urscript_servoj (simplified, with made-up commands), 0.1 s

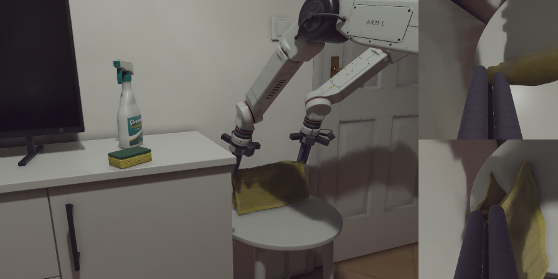R joints 110 20 41 88 76 55 -49, 718 -152 672, 32 -10 -94, -93 -21 -29, 8. L joints 111 -11 0 64 5 -30 4, 814 134 663, 35 2 -94, -28 -95 -12, 8. Torso joints 578. Camera 8 836 1020, 78 -58 -21, -60 -80 -3
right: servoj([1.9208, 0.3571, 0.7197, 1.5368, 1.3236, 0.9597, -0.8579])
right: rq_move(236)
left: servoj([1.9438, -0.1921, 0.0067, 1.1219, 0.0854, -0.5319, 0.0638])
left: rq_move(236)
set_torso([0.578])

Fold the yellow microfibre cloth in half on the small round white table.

right: servoj([1.9093, 0.3468, 0.7218, 1.4636, 1.3285, 0.9435, -0.9393])
right: rq_move(244)
left: servoj([1.9471, -0.1971, -0.0078, 1.0889, 0.1040, -0.5326, 0.1091])
left: rq_move(255)
